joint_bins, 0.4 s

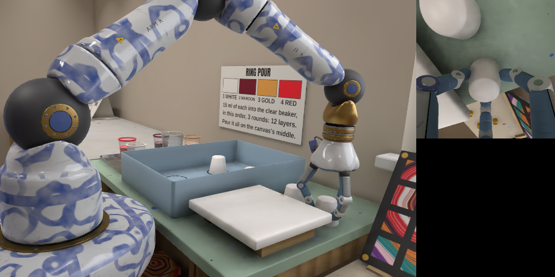R joints -5 45 -32 88 28 55 20, 560 -138 30, -1 2 -100, 57 -82 -2, 42, tips 0 -33 146, 26 16 146, -20 12 146. Torso joints 468. Base. Camera -19 -511 290, 57 80 -18, 82 -57 4

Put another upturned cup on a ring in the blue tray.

127 124 126 126 125 133 130 48 128 128 128 128 128 128 128 128 128 128 128 128 128
